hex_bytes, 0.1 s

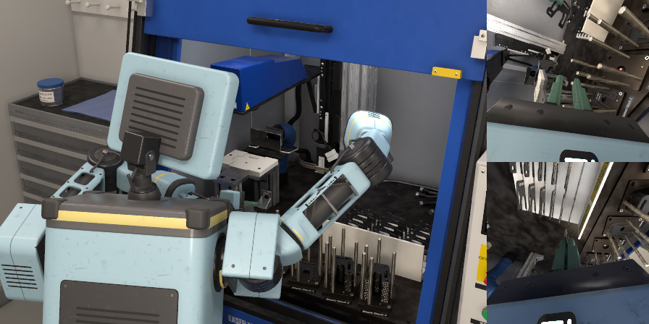R 268 877 1766, -18 97 17, -12 15 -98, 2. L 3 886 1667, 57 34 75, -9 93 -35, 19. Base. Camera 1083, -1 41 91, 100 2 0

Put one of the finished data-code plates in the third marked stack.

6B97928268607356B5FF67D87357F373786E756D30800800800
